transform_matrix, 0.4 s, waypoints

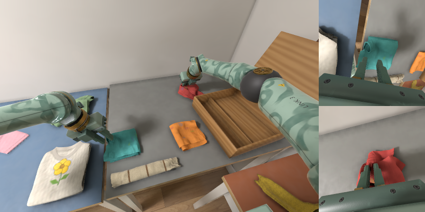R 758 -335 39, 50 -2 -87, -1 -100 2, 11. L 466 117 66, -1 -34 -94, 1 -94 34, 26. Base. Head -14 46. Camera 175 -20 502, 68 -17 -72, -25 -97 0
right matrix: 0.868 -0.007 0.497 0.758 0.001 -1.000 -0.017 -0.335 0.497 0.015 -0.867 0.039; gripper: 0.011
left matrix: 1.000 0.007 -0.010 0.466 0.003 -0.939 -0.343 0.117 -0.012 0.343 -0.939 0.066; gripper: 0.026
base: 0.000 0.000 0.000
head: -0.251 0.798

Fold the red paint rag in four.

right matrix: 0.868 -0.007 0.497 0.758 0.001 -1.000 -0.017 -0.338 0.497 0.015 -0.868 0.040; gripper: 0.002
left matrix: 1.000 0.007 -0.010 0.466 0.003 -0.939 -0.343 0.117 -0.012 0.343 -0.939 0.065
head: -0.248 0.799
